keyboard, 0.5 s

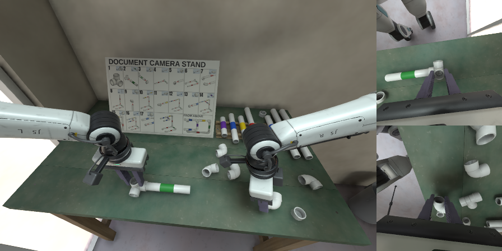R 233 485 168, 32 94 -13, 38 1 93, 32. L -180 486 232, 0 100 2, -100 -1 8, 32. Base. Head -10 44. Camera 536, 0 69 72, 100 0 0

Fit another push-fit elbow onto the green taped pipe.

R> a28 r8 w2 q19 x10 L> x10
